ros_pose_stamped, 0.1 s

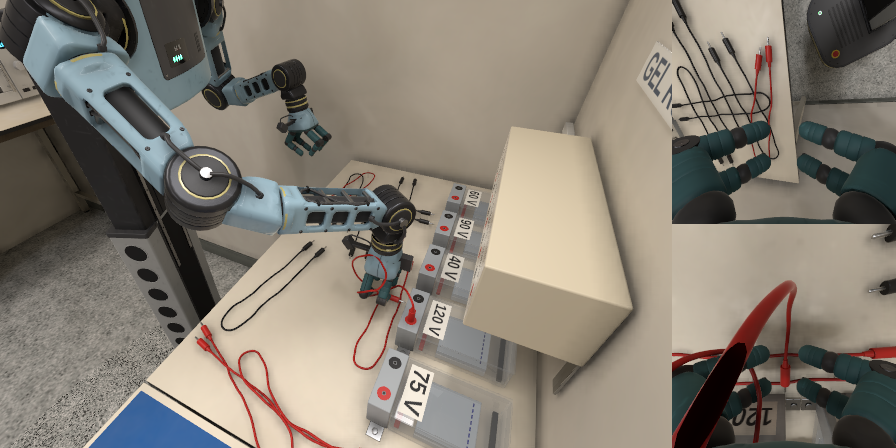R 525 -232 16, 0 0 -100, 38 92 0, 24, tips 19 -20 109, 19 20 109, -19 20 109, -19 -20 109. L 332 165 131, 22 -10 -97, -84 48 -24, 24, tips 19 20 109, 19 -20 109, -19 -20 109, -19 21 109. Base. Camera 466 -704 580, -6 78 -63, 100 6 -2
right_pose: {position: {x: 0.5255, y: -0.2320, z: 0.0156}, orientation: {x: -0.196, y: -0.981, z: 0.000, w: 0.001}}
right_gripper: {position: 0.0241}
right_thumb: {thumb_x: 0.0186, thumb_y: -0.0200, thumb_z: 0.1091}
right_index: {index_x: 0.0186, index_y: 0.0203, index_z: 0.1089}
right_middle: {middle_x: -0.0186, middle_y: 0.0199, middle_z: 0.1089}
right_ring: {ring_x: -0.0186, ring_y: -0.0201, ring_z: 0.1090}
left_pose: {position: {x: 0.3324, y: 0.1646, z: 0.1314}, orientation: {x: -0.500, y: 0.858, z: -0.099, w: 0.069}}
left_gripper: {position: 0.0238}
left_thumb: {thumb_x: 0.0186, thumb_y: 0.0203, thumb_z: 0.1090}
left_index: {index_x: 0.0186, index_y: -0.0198, index_z: 0.1092}
left_middle: {middle_x: -0.0186, middle_y: -0.0205, middle_z: 0.1092}
left_ring: {ring_x: -0.0186, ring_y: 0.0205, ring_z: 0.1092}
base: {forward: 0.0000, left: 0.0000, turn_left: 0.000}

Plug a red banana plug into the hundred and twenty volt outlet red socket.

right_pose: {position: {x: 0.5260, y: -0.2300, z: -0.0012}, orientation: {x: -0.204, y: -0.979, z: -0.001, w: 0.000}}
right_gripper: {position: 0.0240}
right_thumb: {thumb_x: 0.0186, thumb_y: -0.0204, thumb_z: 0.1096}
right_index: {index_x: 0.0186, index_y: 0.0202, index_z: 0.1089}
right_middle: {middle_x: -0.0186, middle_y: 0.0203, middle_z: 0.1088}
right_ring: {ring_x: -0.0186, ring_y: -0.0197, ring_z: 0.1089}
left_pose: {position: {x: 0.3322, y: 0.1645, z: 0.1315}, orientation: {x: -0.500, y: 0.858, z: -0.099, w: 0.069}}
left_thumb: {thumb_x: 0.0186, thumb_y: 0.0204, thumb_z: 0.1090}
left_index: {index_x: 0.0186, index_y: -0.0198, index_z: 0.1093}
left_middle: {middle_x: -0.0186, middle_y: -0.0205, middle_z: 0.1093}
left_ring: {ring_x: -0.0186, ring_y: 0.0205, ring_z: 0.1093}
base: {forward: -0.0001, left: -0.0001, turn_left: 0.000}
